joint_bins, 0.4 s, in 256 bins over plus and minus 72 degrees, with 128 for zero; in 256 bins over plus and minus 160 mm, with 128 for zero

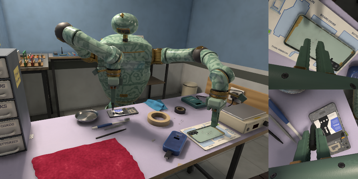R joints 139 16 -119 96 -86 83 -50, 546 -63 98, 1 -1 -100, -100 -5 -1, 11. L joints 125 40 -123 59 -95 86 33, 694 386 53, 11 2 -99, 69 -73 6, 12. Torso joints 141. Base. Camera 1282 -34 419, -94 9 -34, 8 100 5

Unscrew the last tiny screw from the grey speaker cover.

128 128 128 128 127 129 44 0 129 128 128 128 128 128 128 28 127 128 128 128
